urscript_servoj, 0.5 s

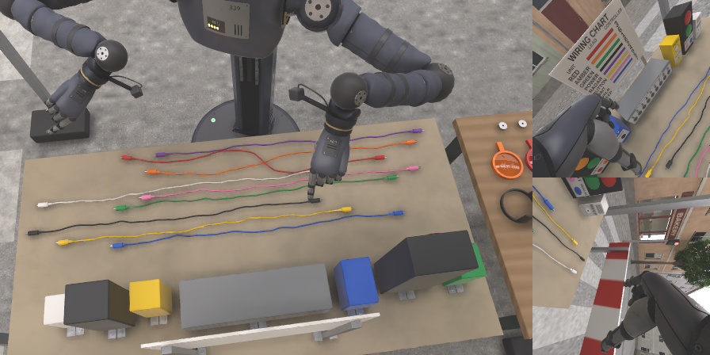R joints 82 62 -85 139 28 -115 47, 459 -344 296, 5 -73 -68, 100 0 8, 72, tips 15 -12 123, 16 105 124, 6 44 74, -10 40 66, -22 39 60. L joints 50 73 -24 129 71 -93 44, 463 322 347, -1 0 -100, -100 0 1, 72, tips 15 12 123, 16 -105 124, 6 -44 74, -10 -40 66, -22 -39 60. Torso joints 771. Base. Camera 884 295 1274, -38 -8 -92, -27 96 2
servoj([1.4300, 1.0865, -1.4845, 2.4227, 0.4872, -2.0103, 0.8210]) # right
rq_move(64) # right
set_thumb([0.015, -0.012, 0.123]) # right
set_index([0.016, 0.105, 0.124]) # right
set_middle([0.006, 0.044, 0.074]) # right
set_ring([-0.010, 0.040, 0.066]) # right
set_little([-0.022, 0.039, 0.060]) # right
servoj([0.8750, 1.2712, -0.4205, 2.2449, 1.2332, -1.6153, 0.7633]) # left
rq_move(64) # left
set_thumb([0.015, 0.012, 0.123]) # left
set_index([0.016, -0.105, 0.124]) # left
set_middle([0.006, -0.044, 0.074]) # left
set_ring([-0.010, -0.040, 0.066]) # left
set_little([-0.022, -0.039, 0.060]) # left
set_torso([0.771])
set_base([0.000, 0.000, 0.0000])

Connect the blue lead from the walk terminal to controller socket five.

servoj([1.4325, 1.0822, -1.4812, 2.4382, 0.4891, -2.0280, 0.8281]) # right
set_index([0.016, 0.106, 0.124]) # right
set_little([-0.021, 0.039, 0.059]) # right
servoj([0.8561, 1.3053, -0.4008, 2.2641, 1.2521, -1.5950, 0.7698]) # left
rq_move(65) # left
set_index([0.016, -0.106, 0.124]) # left
set_little([-0.021, -0.039, 0.061]) # left
set_base([0.031, 0.003, 0.1972])
